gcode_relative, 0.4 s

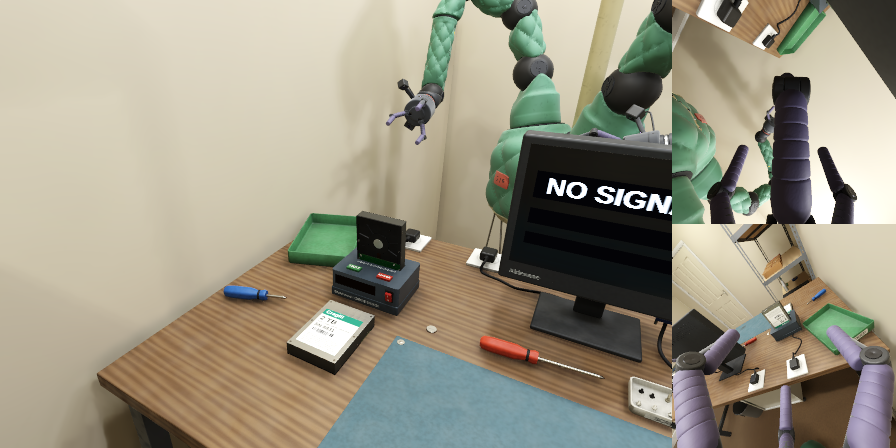R 483 -83 269, 63 75 -19, 76 -65 0, 102. L 299 342 267, 61 -71 -35, 79 57 21, 102. Camera 951 1029 541, -20 -88 -44, -97 23 -1

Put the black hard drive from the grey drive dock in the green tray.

T1 G91 G1 X-0.1 Y-0.4 Z0.0
T2 G91 G1 X33.1 Y-71.5 Z7.8 A12.8 B0.1 C-9.1 S102.0
